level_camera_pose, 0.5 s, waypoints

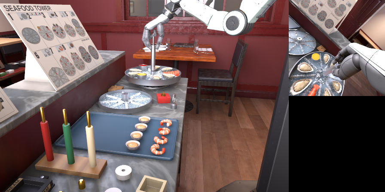R 47 190 1222, 0 100 0, -100 0 3, 16, tips 19 38 149, 31 71 149, 8 74 150, -13 52 67. Base. Camera 404, 0 36 93, 100 0 0
R512548556500600500400500503016t500500500i500500500m500500500r500500500 B500500500

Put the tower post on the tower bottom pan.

R512548556500600501427499569001t501513497i499494498m499491497r500499500
